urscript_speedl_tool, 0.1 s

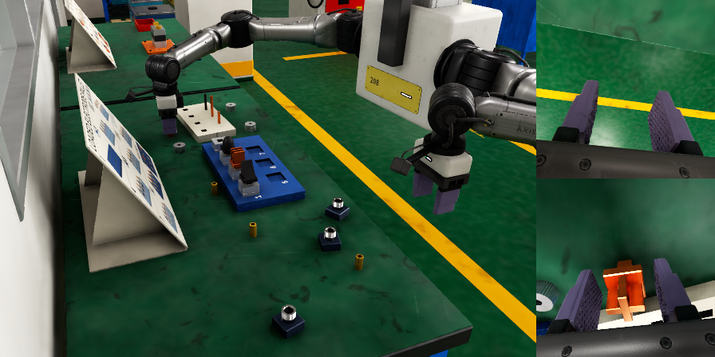R -294 594 1327, 0 100 0, -25 0 97, 54. L 304 481 753, 0 100 0, -35 0 94, 52. Base. Camera 630, 0 51 86, 100 0 0

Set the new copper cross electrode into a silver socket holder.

speedl(in_tool([0.000, 0.001, 0.007, 0.00, 0.00, 0.00]), a=5) # right
rq_move(217) # right
speedl(in_tool([0.000, 0.000, 0.000, 0.00, 0.00, 0.00]), a=5) # left
rq_move(114) # left
set_base([0.000, 0.000, 0.00])
